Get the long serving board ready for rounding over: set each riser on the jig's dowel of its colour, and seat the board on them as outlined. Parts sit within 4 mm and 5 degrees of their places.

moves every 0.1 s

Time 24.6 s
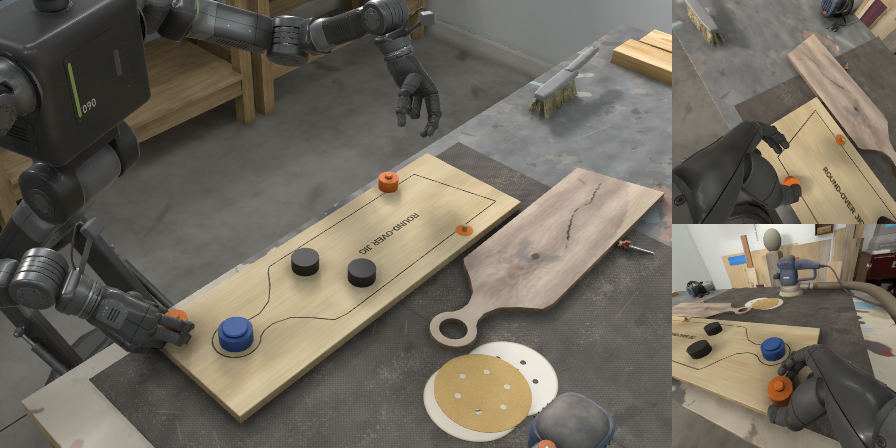C540 R433734471547573551574500432042t515517625i524574626m506574626r490540566l479539560e316716474 L538710579485564425424444467054t515488625i524419626m507419626r490460566l479461559e474702654

Rt500504500i500494500m500495500
Rt500505500i500494500m500494500
Rt500500499i500498500m500494500
R500498501t500504499i500497499m500498499
R500491501t501510498i499496498m500498498r500501498l500500498
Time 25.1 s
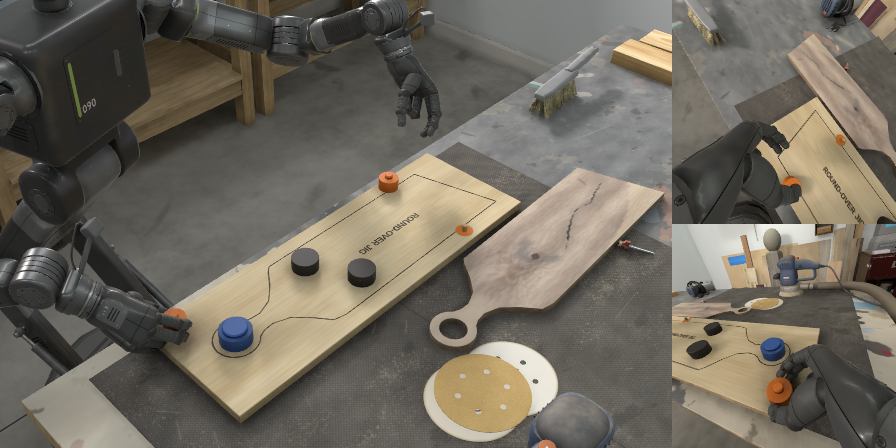C540 R433734472546573551574500432036t515518624i524569626m506568626r490540566l479539560e316716474 L538710579485564425424444467054t515488625i524419626m507419626r490460566l479461559e474702654

R501482501t501512499r500500497l501500497
R505473504500499500500t501509499i500497499r500500497
R511468509t500507499m500497499r500500497l501501498
R523477517500497500500r500500497l500500498e529499485
R534489526500494500500r500500497l500500498e542509488
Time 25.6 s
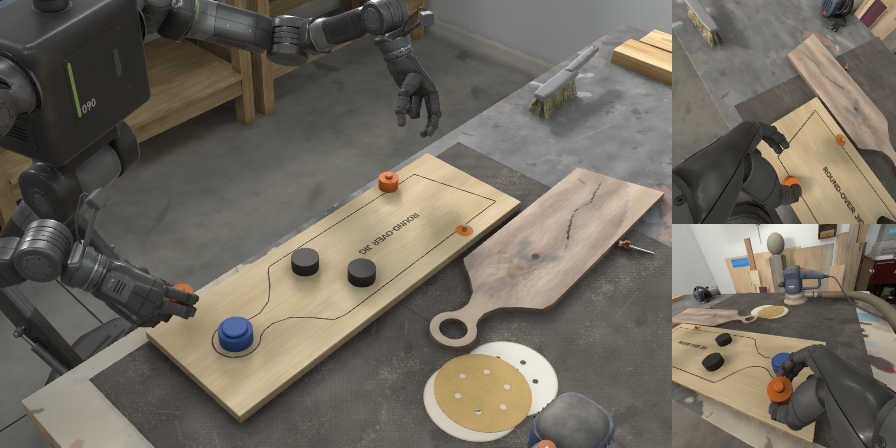C540 R438722476545573552575500434035t515520624i524570625m506570625r490540561l479540556e323713468 L538710579485565425424444467054t515488625i524419626m507419626r490460566l479461559e474702654

R540496530500492500500e550515494
R540499530500493500500t501508499i499495500m500496499r500501498l500501498e551517500
R540499531500493500500t501509499r500501498l500501498e552517504
R540499532500493500500t501510499i499494499m500495499r500501498l500501498e552515507
R540498531500493499500t501510498r500501498l500501498e551512510
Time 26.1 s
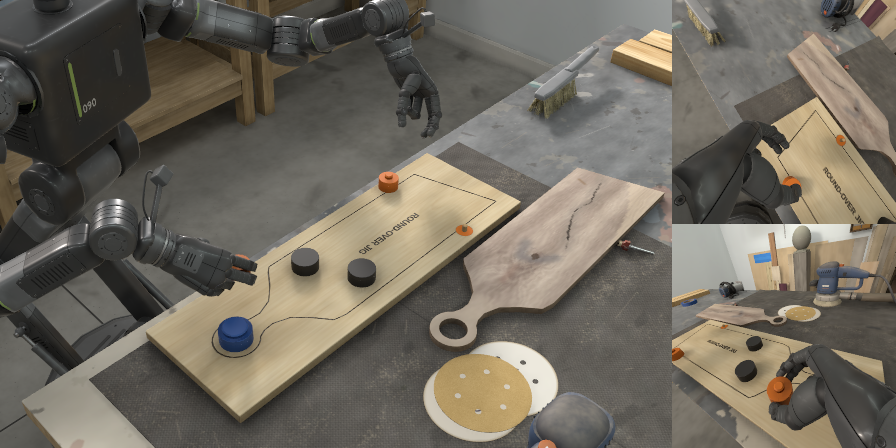C540 R460721492537573558584501445035t515520624i524569626m506570625r490541558l478541553e351721467 L539710579485565425424444467054t515488625i524419626m507419626r490460566l479461559e474702654

R540498531500493499500e549509512
R539499530500493500500r499501499e548506513
R538499530500493500500e545503515
R537499529500494499500
R534498527500494499500
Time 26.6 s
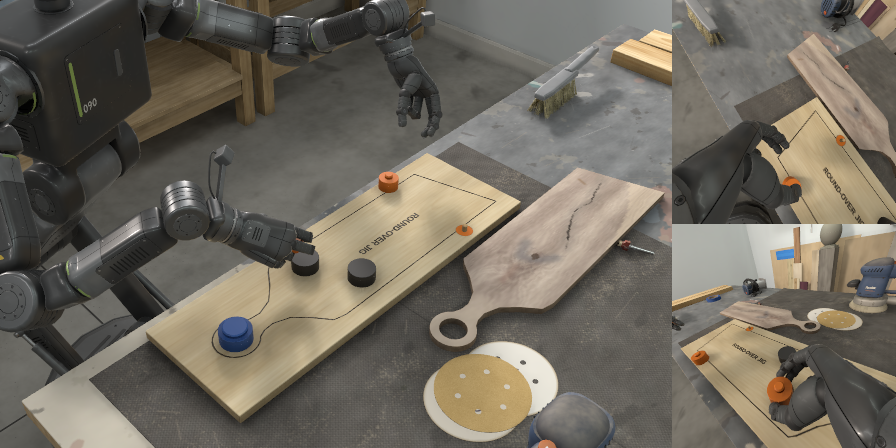C540 R482721509529573562590500457034t515520624i524569626m506569625r490542557l478542551e377724475 L539710579485564425424444467054t515488625i524419626m507419626r490460566l479461559e474702654

R526499521500495500500
R517499514
R508499506500499499500t502509499i499496499m500496499r500501499
R501498501t502507499m500497499r500501500
hold
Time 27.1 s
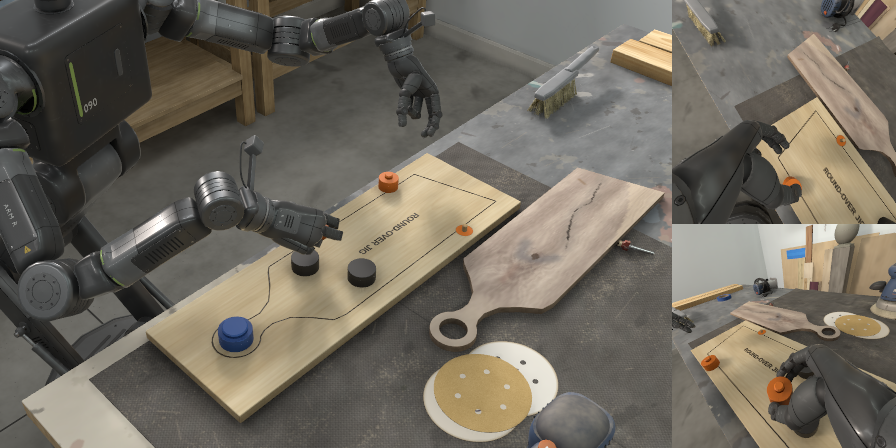C540 R491721516526573564593500462035t516520624i523569626m506569625r490543556l478542551e386722478 L539710579485564425424444467054t515488625i524419626m507419626r490460566l479461559e474702654

Ri500496499
Rt500507499l501500501
hold
R498499499
hold
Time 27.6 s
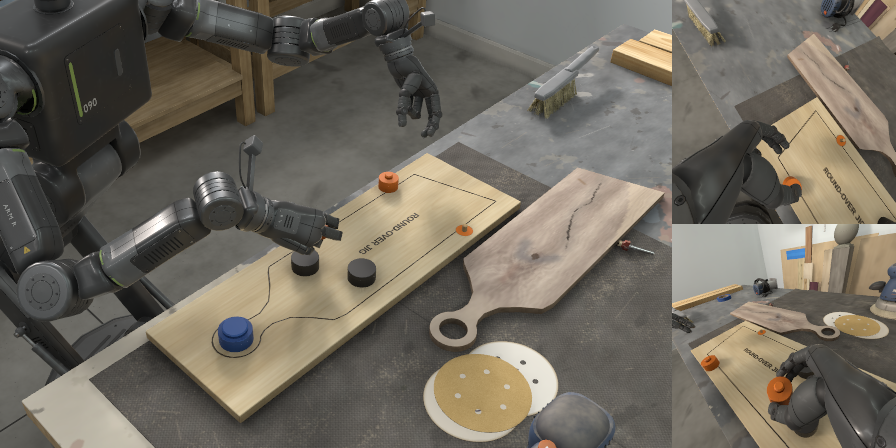C540 R491721515526573564593500462035t516520624i524569625m506569625r490543557l479542552e386723478 L539710579485564425424444467054t515488625i524419626m507419626r490460566l479461559e474702654

R498498499
hold
hold
hold
B501502499
B504508496
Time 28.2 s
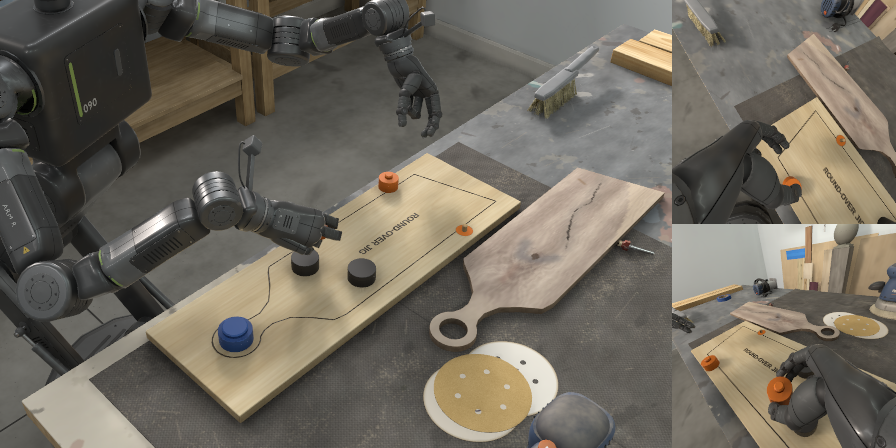C540 R491721515526573564592500462035t516520624i524569625m506569625r490543557l479542552e386722478 L539710579485564425424444467054t515488625i524419626m507419626r490460566l479461559e474702654

B508516493
B512524489
R502500503 B516532485
B520539481
B524545479
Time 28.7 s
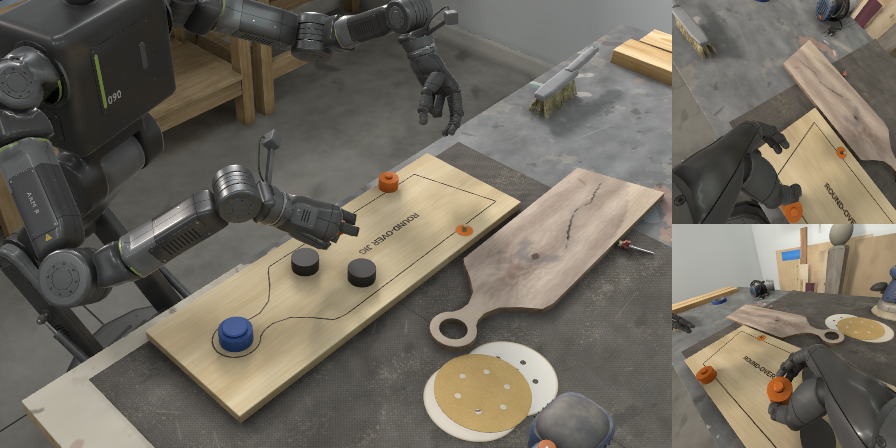C540 R500721519529573562591500458035t516520624i524569625m506569625r490543557l479542552e395722487 L551710581481565426422444471054t515488625i524419626m507419626r490460566l479461559e491702658

B526550477
B528555474
B530557472
B532560471
B531560472
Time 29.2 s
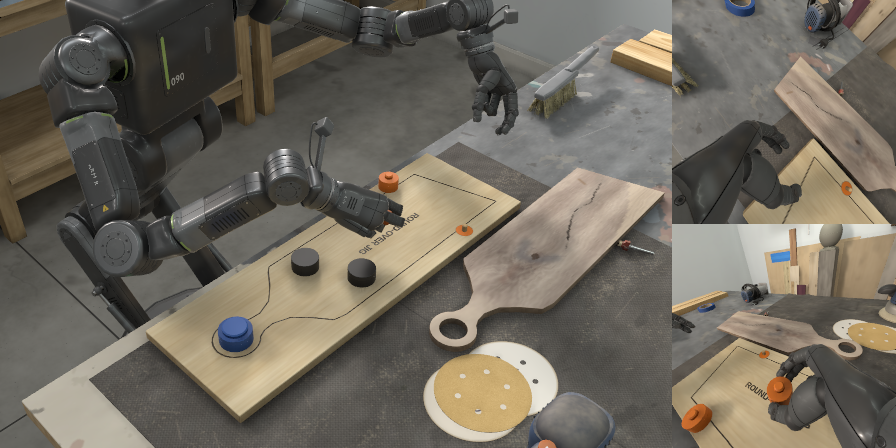C540 R522721526535573559586500449035t516520624i524569625m506569625r490543557l479542552e413722505 L579710582474564428420444479054t515488625i524419626m507419626r490460566l479461559e527702665

B531560472
B530558472
B529556473
B528553475
B525548478
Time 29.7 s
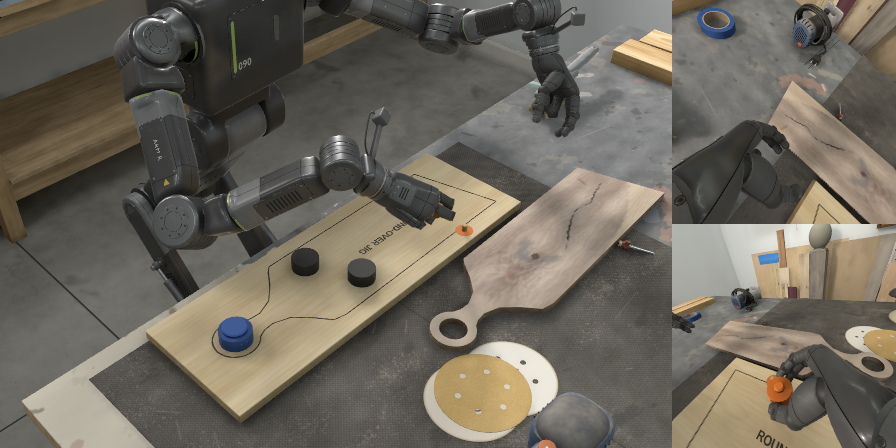C540 R545721531541573555580500440035t516520624i524569625m506569625r490543557l479542552e435722521 L608710581466564431418444488054t515488625i524419625m507419626r490460566l479461559e564702669

B521542480
B518535483
B515528486
B511520490
B506513494
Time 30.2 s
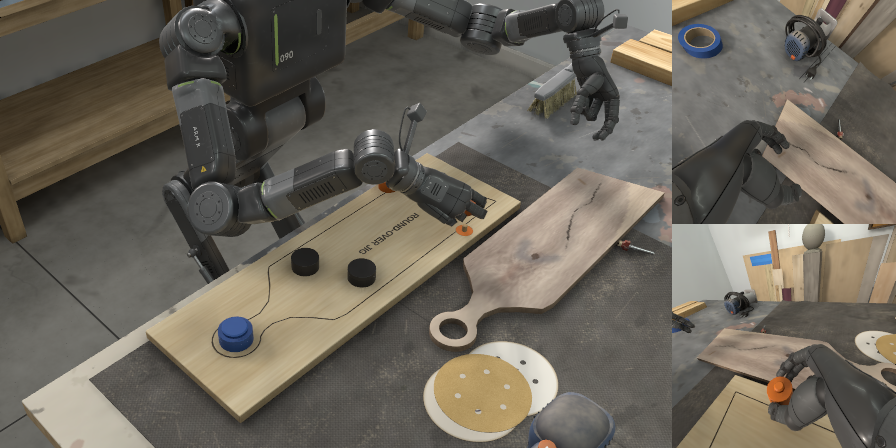C540 R559721532544573552576500435035t516520624i524569625m506569625r490543557l479542552e447723529 L624711578462564433417444493054t515488625i524419625m507419626r490460566l479461559e586702669

hold
hold
hold
hold
hold
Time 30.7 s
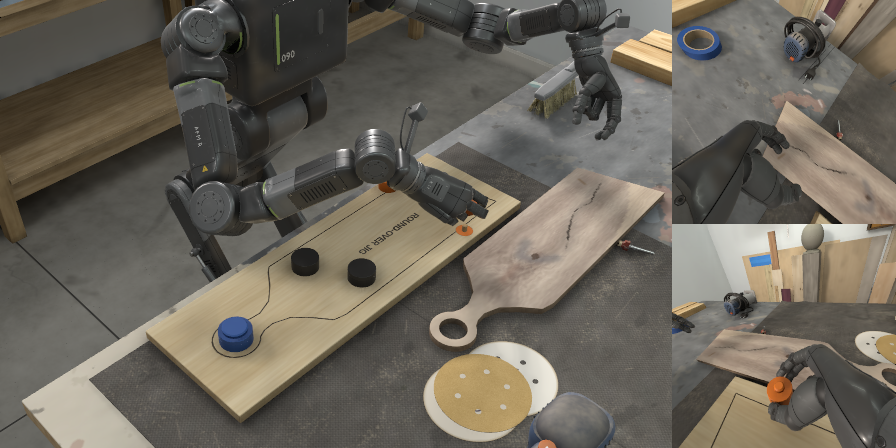C540 R559721532545573552576500435035t516520624i524569625m506569625r490543557l479542552e448722530 L624710578462565434417444493054t515488625i524419626m507419626r490460566l479461559e587702669

hold
hold
hold
hold
hold
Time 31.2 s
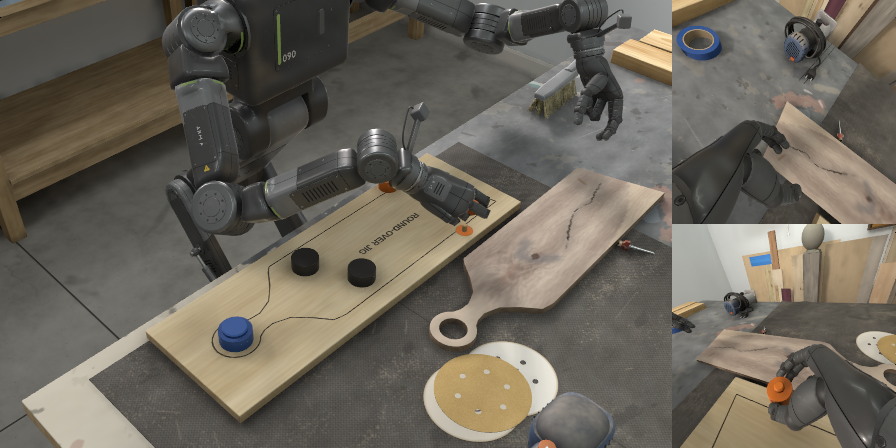C540 R559721532545573552576500435035t516520624i524569625m506569625r490543557l479542552e449722530 L625710578462564434417444493054t515488625i524419626m507419626r490460566l479461559e587702669

R498507500
R498514500
R498515499
R498512499
R498507500
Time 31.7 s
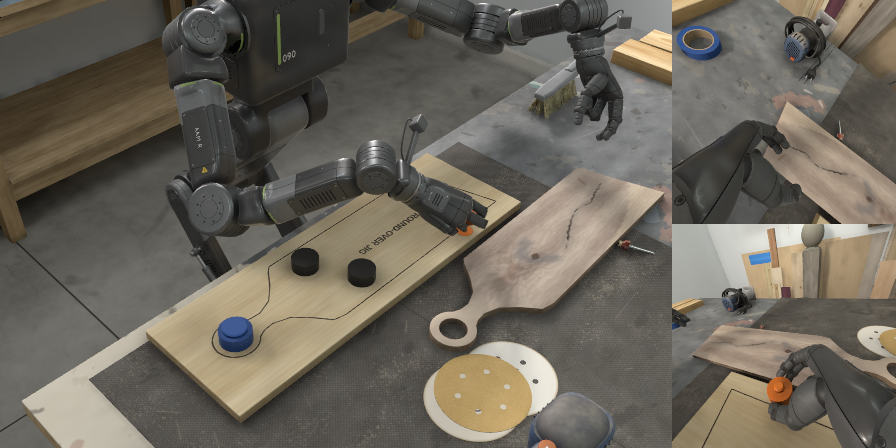C540 R559728532545573552576500435035t516520624i524569625m506569625r490543557l479542552e446725531 L625710578462564434417444493054t515488625i524419626m507419626r490460566l479461559e587702669

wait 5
R499498501
hold
hold
hold
R499501500498500501500
R500503500496500503500
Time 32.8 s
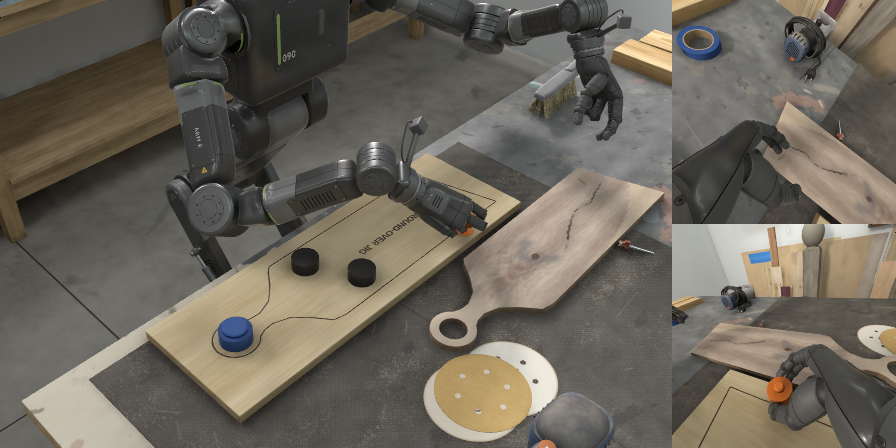C540 R559729532544574551576500435035t516520624i524569625m506569625r490543557l479542552e446725531 L625710578462564434417444493054t515488625i524419626m507419626r490460566l479461559e587702669

R500506501
R499508501
R498509500
R498507499
R499506500
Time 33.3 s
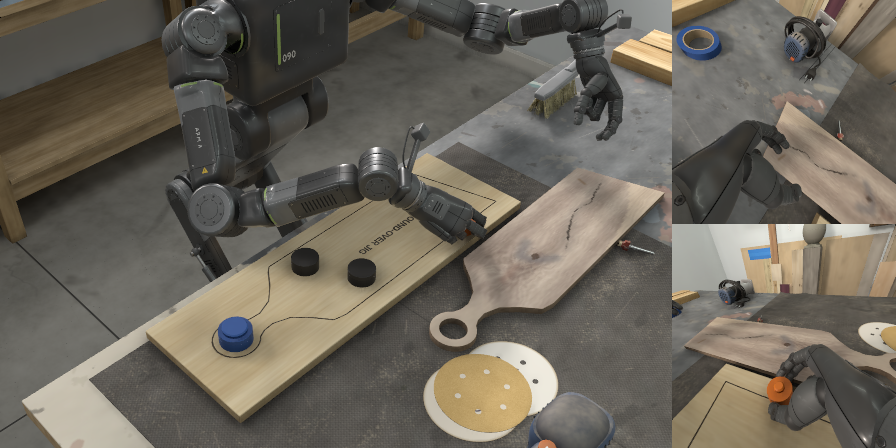C540 R559733532543576550576500435035t516520624i524569625m506569625r490543557l479542552e446725532 L625710578462564434417444493054t515488625i524419626m507419626r490460566l479461559e587702669

R499504500
hold
hold
hold
Rt500504500i500498500m500498500 L501501501501498502500t500495500i500505500m500506500
R499498500t499500500i500499500m500499500 L503504502502495505500
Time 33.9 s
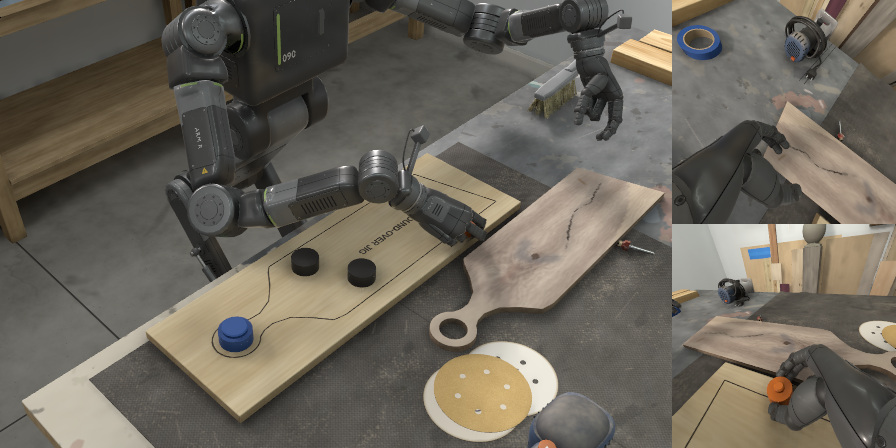C540 R559734532543576550576500435035t515519624i524570626m506569626r490543557l479542552e446726532 L626711578462564434418443492051t515487625i524420626m507421626r490460566l479461559e587702669

Rt500499500i500501500m500501500 L505507503503493509500i500505500m500506500
R499496500t500499500i500502500m500502500 L507509504504491511500t500496500i500505500m500504500
R498488500t501498500i500503500m500503500 L509510505505489512500t500496500
R497479498t501497500i500503500m500503500e504495496 L509510505505489512500t500498499m500502499
R495472491499500501500t500492500i500510500m500510500r500500502l500499502e506489491 L509511505505489512500t500493499i499504500m499504499r500500498l500500499
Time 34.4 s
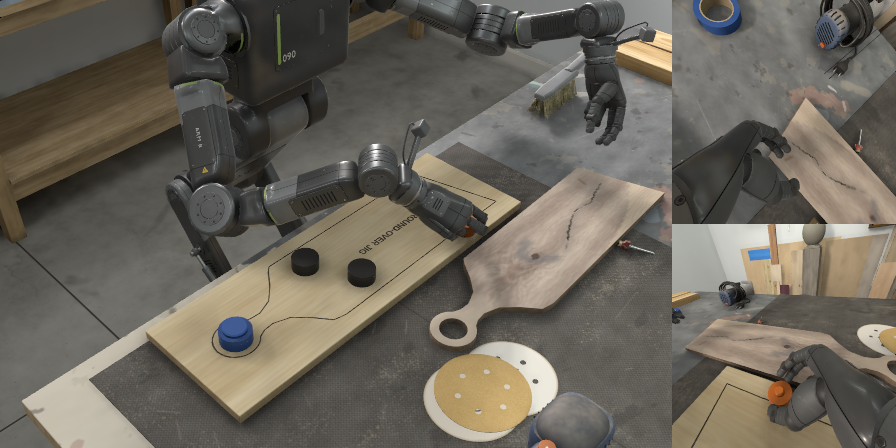C540 R559730532543576549576500435041t516516625i524573626m506572626r490543557l479542552e447724531 L630716580461562432434429474038t515480624i524428626m507428625r490460566l479461559e588701664

R494468483497500502500t499488500i500514500m500514500r500498506l501497503e507482486 L509511505504489513500t500499500i500501500m499500500r500500501l500500501
R492474469493501506500t499485500i500517500m500517500l501498503e506477482 L509511505504489513500i500499500m500499500r500500501l500500501
R491486459489501509500t500484500i500517500m500517500r500500503l500499502e506474482 L509510504505489512500
R490494453488501511500t500488500i499512500m500513500r500500502l500500502e505475484 L509511504505489512500
R490498452487502511500t500495499i499507499m500508499r500500502 L509509505505489512500
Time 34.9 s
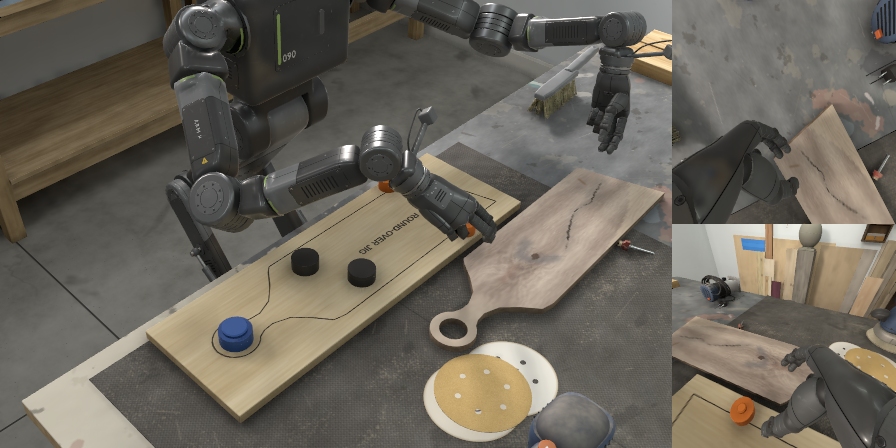C540 R555720514533587537575500434088t515494625i524597626m507597626r490542563l479539556e450713522 L636723582461558429460420456036t515479624i524428626m506428625r490460566l479461560e588697657

R490502453487502511500r500500502l500500502 L506508504504492509500
R491504454487502511500i500501500r500500502 L504505503502494506500
R491508456487501511500t500499500r500499501l500500502 L501502502501497503500
R492509458486501510500r500499501
R492510459487502510500
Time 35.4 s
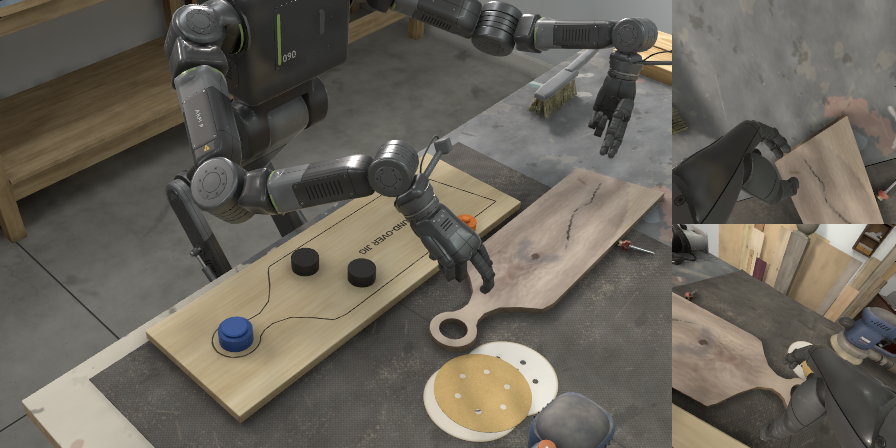C540 R549724485512599512573499432092t515493624i523600626m507600625r490540566l478539559e453701517 L638726584461557427473418450036t515479624i524428626m506428625r490460566l479461560e589695653

R493511462488502510500
R494509470490501508500
R496506480492501506500e505489497
R497502490
hold
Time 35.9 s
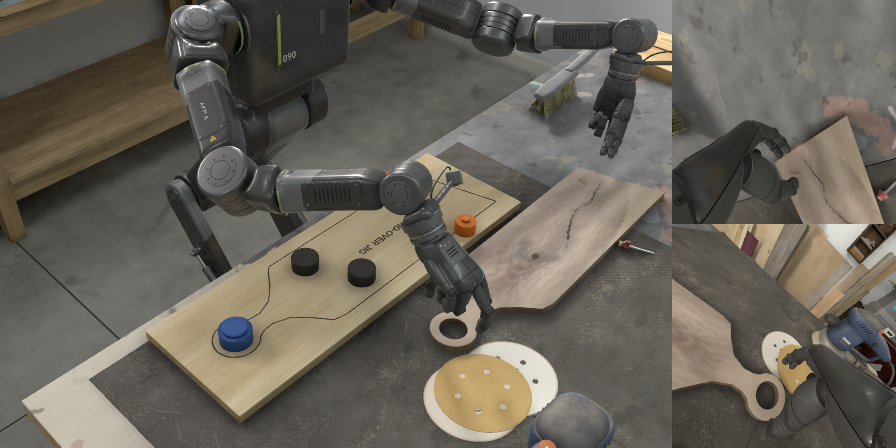C540 R547728473501600499572498430092t515493624i523600626m507600625r490540566l478539559e455696516 L638726584461557427473418450036t515479624i524428626m506428625r490460566l479461560e589695653

hold
R499500501
hold
hold
L498498500
R499500501
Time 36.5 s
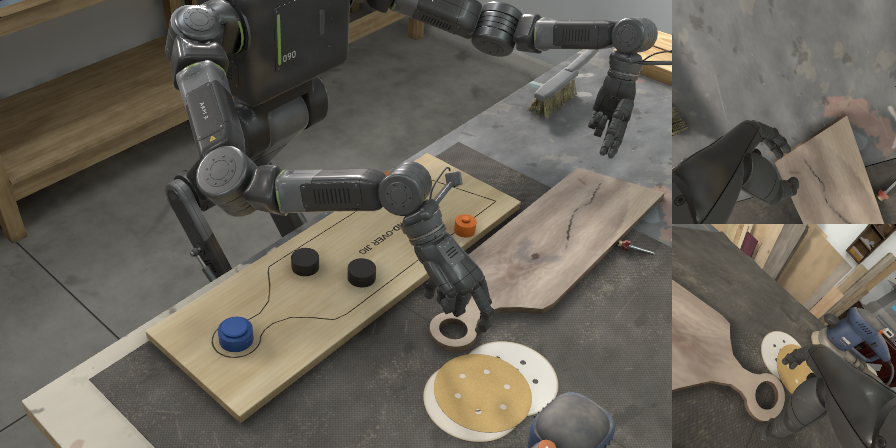C540 R547729473501600498572498430092t515493624i523600626m507600625r490540566l478539559e455697516 L638726584461557427473418450036t515479624i524428626m506428625r490460566l479461560e589695653

hold
hold
hold
R499510501t500506500i500496500m500495500 L498509500
R499521501 L498519500501500500500
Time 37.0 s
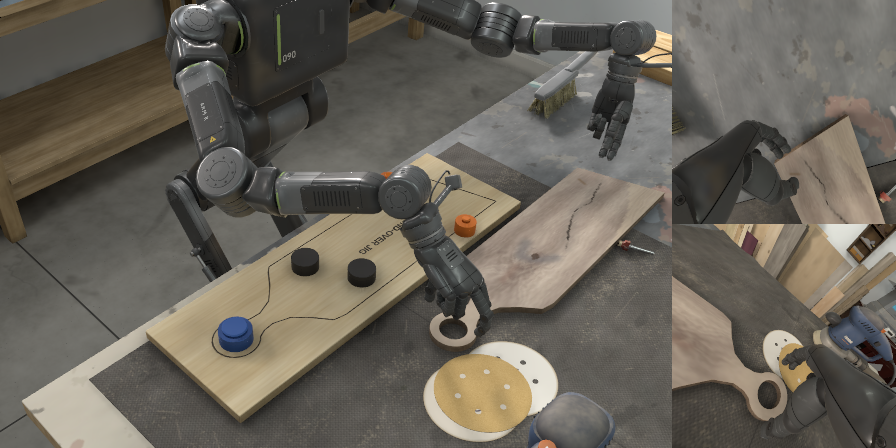C540 R547732473501600499572498430085t515497625i523597626m507597625r490540566l478539559e455697516 L638729584461557428473418450036t515479624i524428626m506428625r490460566l479461560e588696654

R499524500t500505500i500497500m500495500 L499522500
R499519500t500505500i500497500m500495500 L499517500
R499513501t500505500i500496500m500495500 L498512500
R498507501t500505500m500495500 L499506500
Rt500505500i500497500m500495500
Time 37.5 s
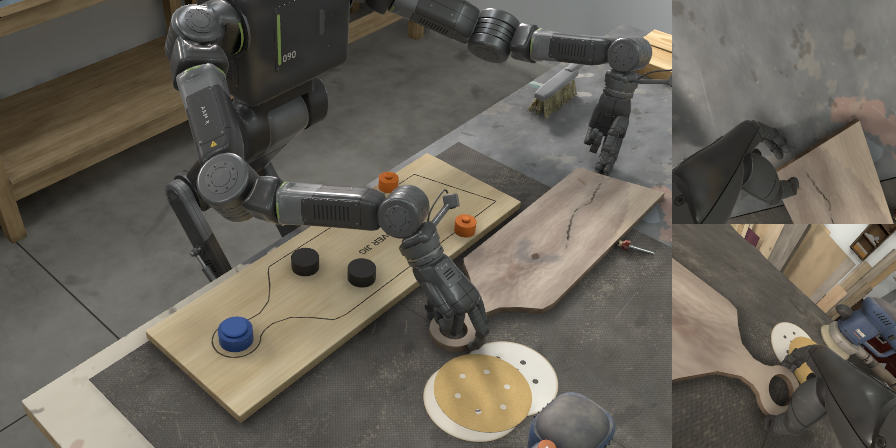C540 R547740473501600498572498431073t515504624i523592626m506591625r490540566l478539559e455701517 L638736583461558428473418449035t515479624i524428626m506430624r490460566l479461560e587699653

R498501500t500505500i500497500m500499500 Lm500498501
R499500500t500505500i500499500m500497500
Rt501518499i500493500m500491499r500500498l501500498 Lm500497501
Rt501530496i499486500m499484498r500500497 Lm500496501
Rt502534495i499484500m499482498r500500497l501501497
Rt502535494i499482499m499480497r500500497
Rr500500497l501500498 Lm500495501
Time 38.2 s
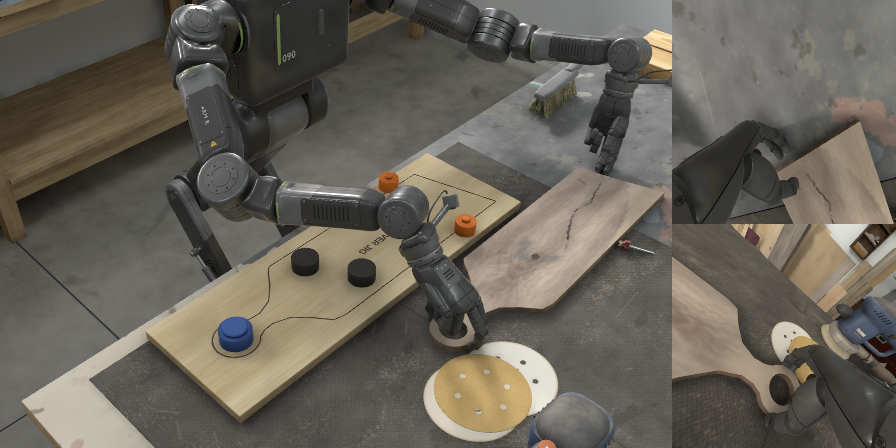C540 R547740473501600499572498431068t515507624i523590625m506590625r490540562l479540556e455701517 L638736583462558428473418449035t515479624i524428626m506430625r490460566l479461560e587699653

Rt502535494r500500497l500500498
Ri499483500r500500497l500500498
R499498500 Lm500495501
R500491500501500502500r500501497l500501498 Lm500494501
R501483500501500505500
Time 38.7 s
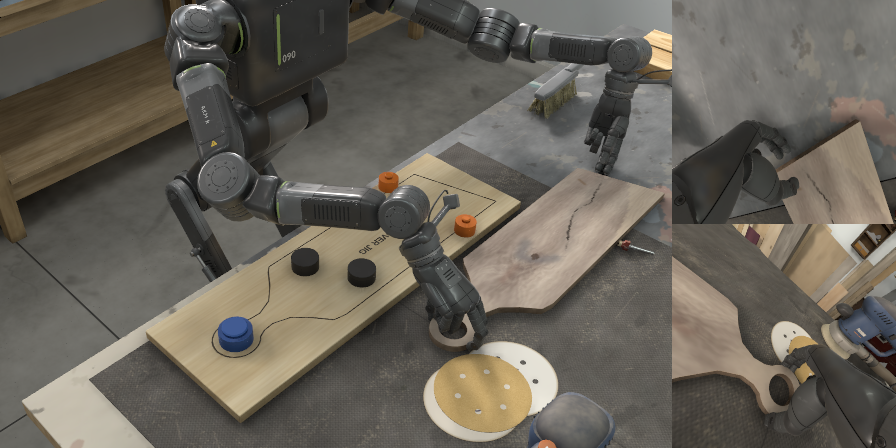C540 R547740473500600499572500430068t515507624i523590626m506590625r490541558l479540553e456700517 L638736583462558428473418449036t515479624i524428626m506429625r490460566l479461560e587699653

R502475501501500506500 Lm501494501
R502473502502500507500r500501499l500501499
R502470502502500508500
R503471502503501509500 L499501501
R503474502503501508500r499501499
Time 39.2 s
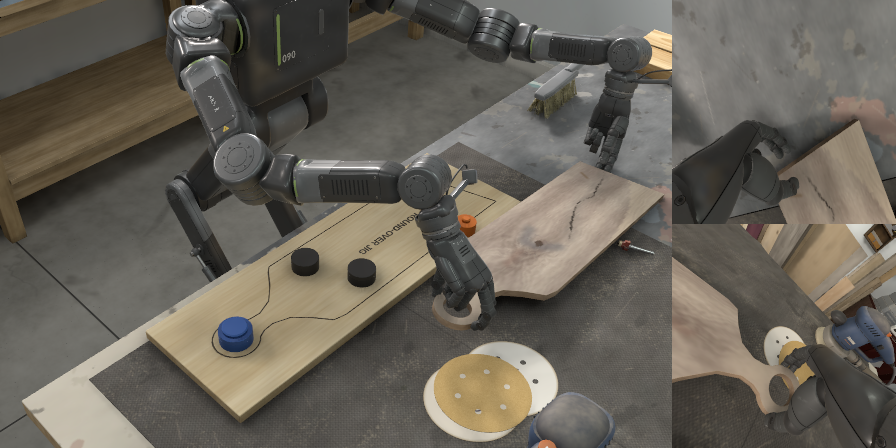C540 R548726473487599502571511430068t515507624i523590626m506590625r490542556l478542551e464690517 L638736583462558428473419449036t515479624i524428626m506428625r490460566l479461560e587699653

R503478502502501507500
R502484502501501505500 L497501498m500494501
R501489502501500503500 L495501494
R500495501501500502500 L492501489
R500497500 L490501485
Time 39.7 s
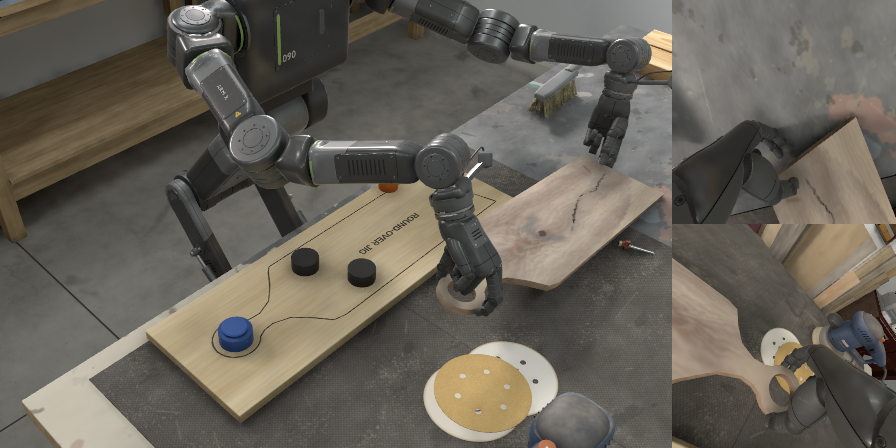C540 R549719474479598504569517430068t515507624i523590626m506590625r490543556l478542551e470683518 L637736581462558428473419449036t515479624i524428626m506427625r490460566l479461560e587699652

L491501486
L493501490
L495501495
hold
hold
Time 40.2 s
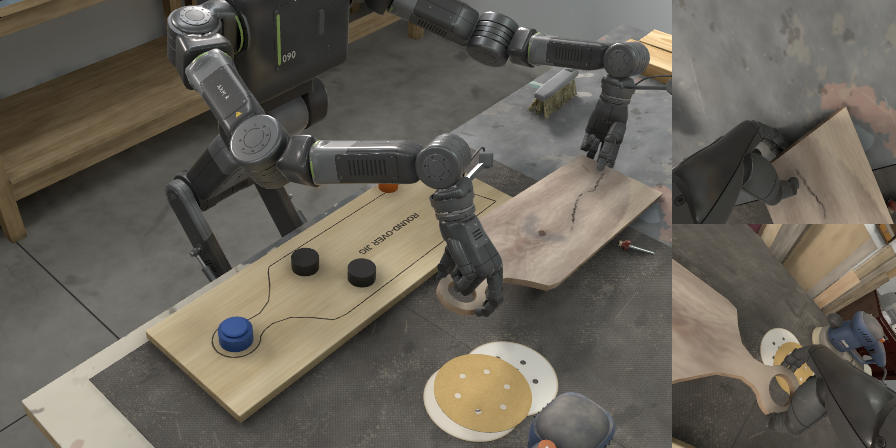C540 R549719474479598504569517430068t514507624i523590626m506590625r490543556l478542551e470683518 L635736577462558428473419448037t515479624i524428626m506427625r490460566l479461560e586699650

Lt500497500i500503500m500500501
Lt500495500i500506500m500504500
L497500499t500495500m500505500
L498498500t500496500i500506500m500505500
Lt500496500i500506500m500505500
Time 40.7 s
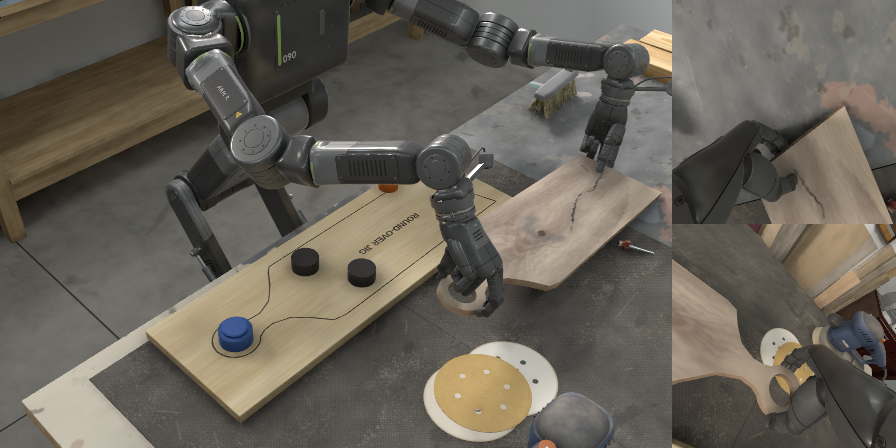C540 R549720474479598504569518430068t514507624i523590626m506590625r490543556l478542551e470683518 L635736577461558428473418449024t515473624i524434626m506433625r490460566l479461560e586699650

L499496501t500496500i500506500m500505500
R498499502500500498500 L498493501t499500500i500500499m500505500
R497500501499500495500e491510498 L498490501499500499500m500505500
R496501501499500494500 L498486500t500501500m500505500
R495501500498500493500 L497483501499500499500t501494499i499506499m500503499l500500499
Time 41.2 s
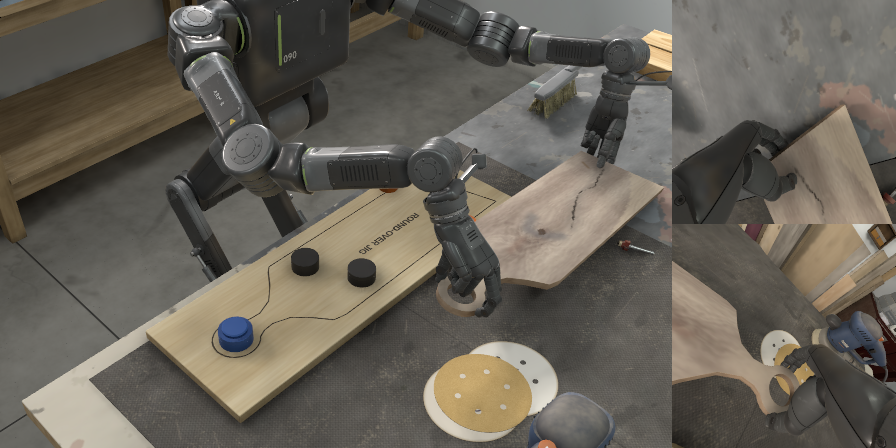C540 R549720474486599503571512430068t514507624i523590626m506590625r490543556l478542551e466687517 L634732577462557428473418450022t515472625i524432625m506439626r490460566l479461560e586699650

R495501500498500492500 L497480501499500498500t502481494i498512497m499508495r500500497l500500498
R495502501498500491500 L497481501499500499500t503471489i497517495m499514492l501500497
R496502501498500492500 L498483501499500499500t503473488i498517494m499515492r500500497
R496501501498499493500 L498485502499500499500t503476490i498517495m499516492r500500497l501499497
R497500501498500495500 L499489502r500500497
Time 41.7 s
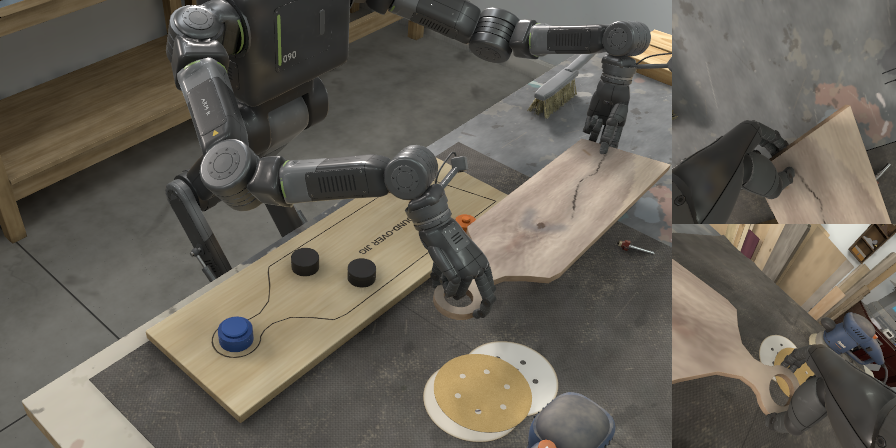C540 R547722474499600499572500431068t514507624i523590626m506590625r490543556l478542551e457693515 L634724577463556426471417451011t515464623i524438625m505440625r490460562l479460556e587698652

R497499501499500497500 L499492501r500500497l500500498
R498498500499500498500 Li498514495r500500497l500500498
R499498500
Rt504536494 Lt504475489r500499497l500499498
L498498501501500499500
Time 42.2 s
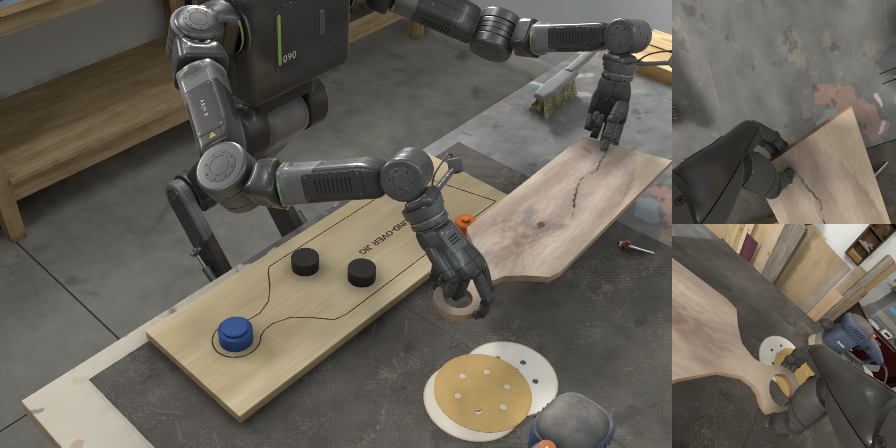C540 R547723474501600499572498431068t514507624i523590626m506590625r490543556l478542551e456694515 L634723577463556426471417451010t515464623i523438625m505440625r490459558l479460553e588697652

hold
Lr499499499l500499499
hold
hold
Lr500498499
R498497500
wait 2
R499497501
hold
B498498500
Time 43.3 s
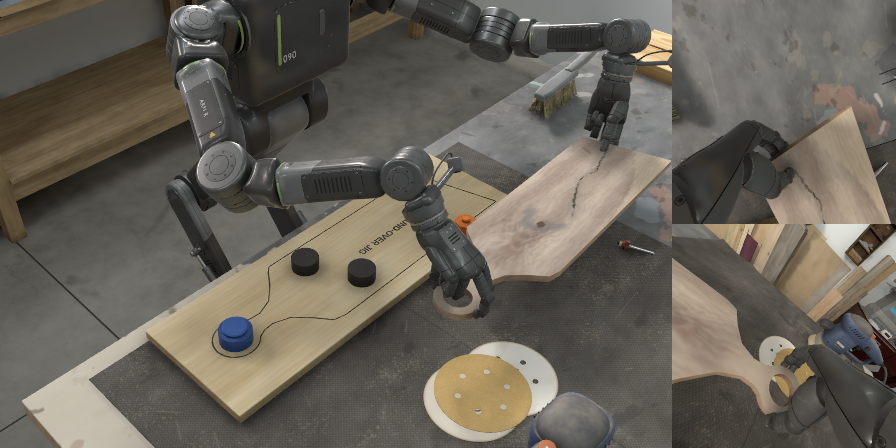C540 R547722474501600499572498431068t515507624i523590626m506590625r490543556l478542551e456694515 L634723577463557426471418451010t515464623i523438625m505440625r490457556l478458551e587697652

B494492500
Lt503476490 B487484499
B479476498
R493497499 B473469498
B468462498
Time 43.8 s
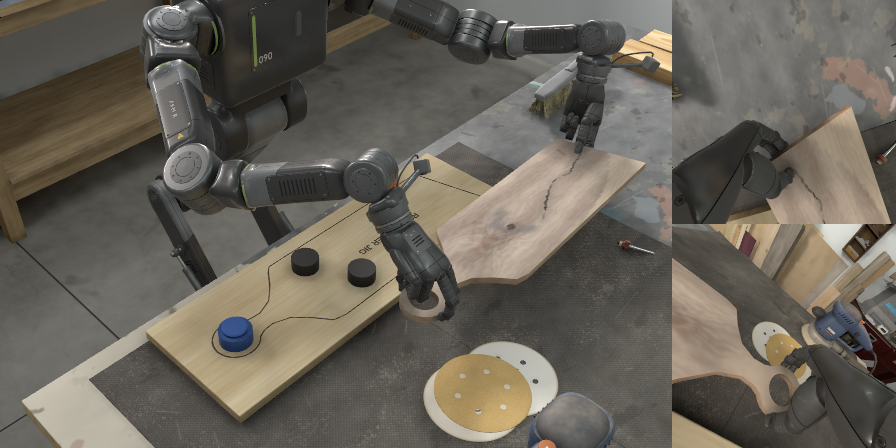C540 R530722472501600499572498430068t515507624i523590626m506590625r490543556l478542551e441694514 L618723575463556426471418452011t515464623i523438625m505440625r490457556l478458551e574698651

B463457497
B460453497
B459451497
B458450497
B458450496
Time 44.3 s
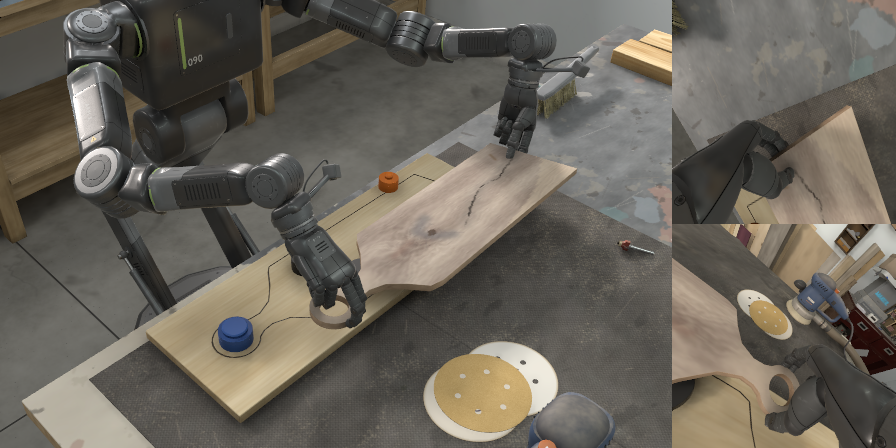C540 R490722469501600499571498429068t515507624i523590626m506590625r490543556l478542551e399694511 L579723570462557427470418452011t515464623i523438625m505440625r490457556l478458551e534697646

B459452497
B463457497
B466461498
B471466498
B478473498
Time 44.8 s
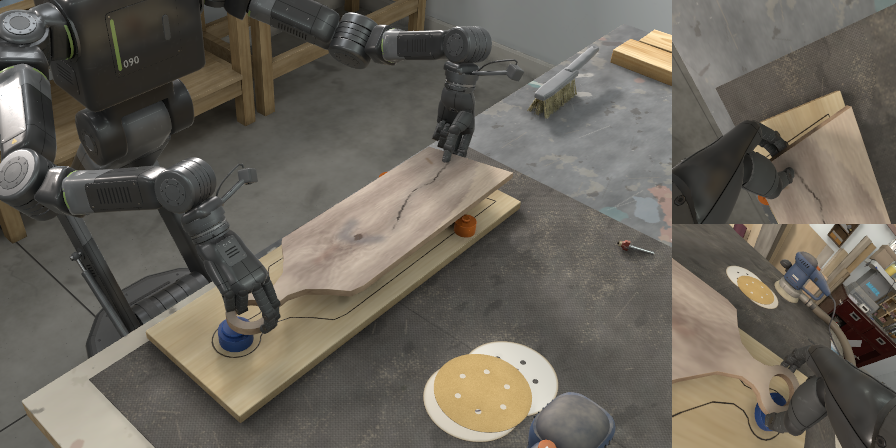C540 R463722467501600499570498429068t515507624i523590626m506590625r490543556l478542551e375694510 L552723568461557427470418452011t515464623i523438625m505440625r490457556l478458551e511697644

B484481498
B491490499
hold
hold
hold
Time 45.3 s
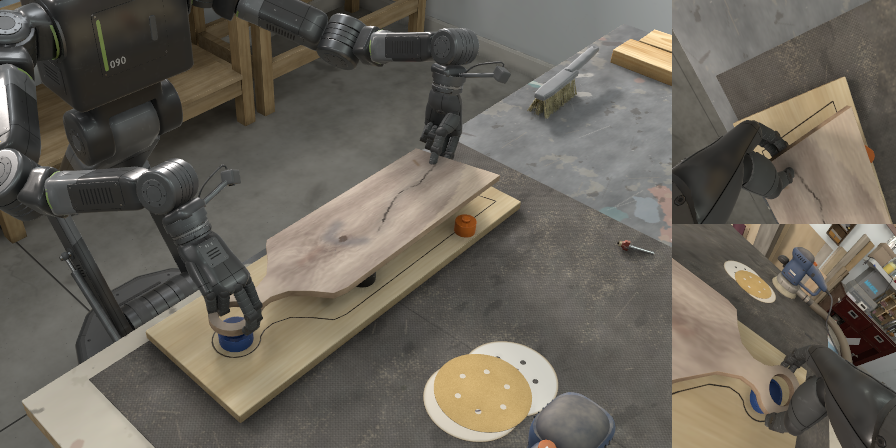C540 R459723466501600499570498429068t515507624i523590626m506590625r490543556l478542551e368693510 L549724567461557427470418452011t515464623i523438625m505440625r490457556l478458551e504697643

Lt503477490i498515494m500516491
hold
hold
hold
hold
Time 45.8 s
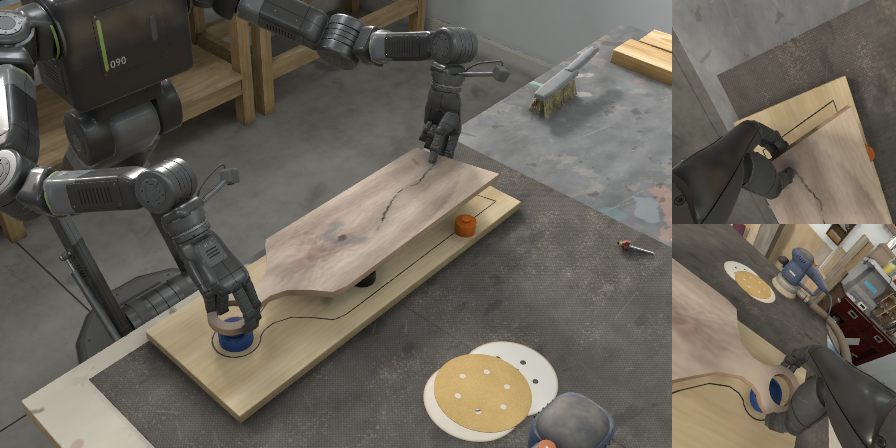C540 R458722466501600499570498429068t515507624i523590626m506590625r490543556l478542551e368694510 L548723567461557427470418452010t515464623i524438625m506440625r490457556l478458551e504697643

hold
hold
R499501501498500499500t505536494i498483500m500481498 L497504502500500499500
R499504501 L495510504499499499500
R499506500498499499500 L495512504499499499500
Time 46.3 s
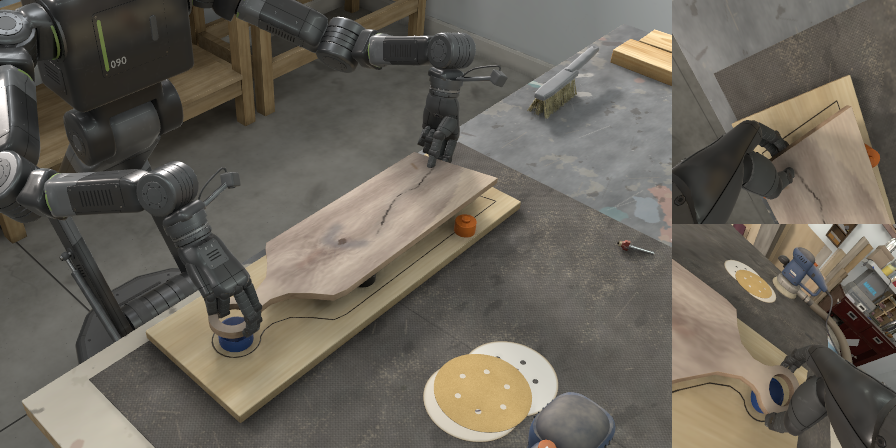C540 R458724466502600497571497429068t515507624i523590626m507590626r490543556l478542551e367694510 L547727568462556426470417453010t515464623i524438625m506440625r490457556l478458551e503700645

R499504500498499499500 L496508503499499499500
L497503502
L498500501
hold
hold
R499500500500502499500 L502496499501501499500
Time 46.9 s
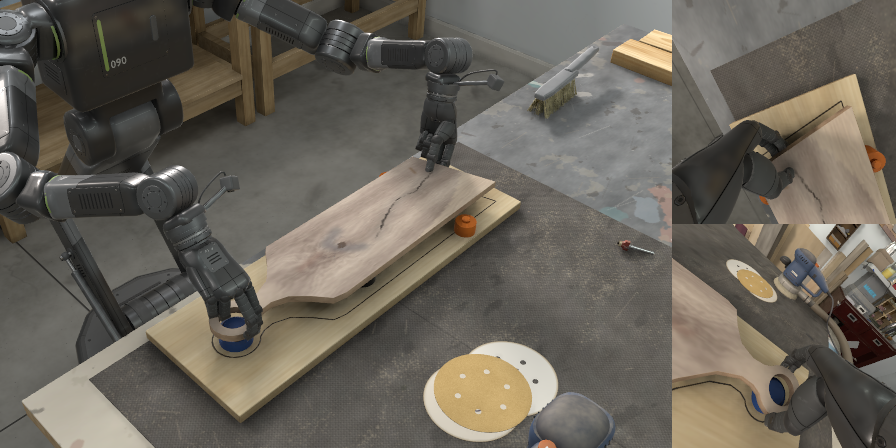C540 R458726466502600496571496430068t515507624i523590626m507590626r490543556l478542551e367695510 L547729568462555425470417454010t515464623i524438625m506440625r490457556l478458551e502702647

R499502501501502500500 L504496497502502500500
R499504501 L503499497
R499504500 L500502499
R499504500500501499500 L498504501501500499500
R499503501 L498504501
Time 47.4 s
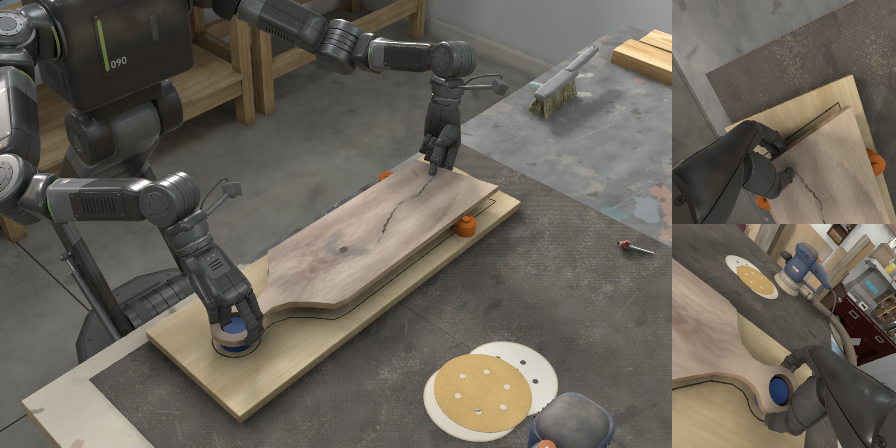C540 R459729466501600498570497429068t515506624i523589626m507590626r490543556l478542551e367696511 L548731567461556427470417453010t515464623i524438624m506440625r490457556l478458551e503700644

R499502501
L499499501
hold
hold
R499499501500500500500t502519499i499491500m500490499 L499500500500500500500t502488496i499508498m500508496
Rt500499500i500499500m500499500 L499501500t500499500i500500501m500500501
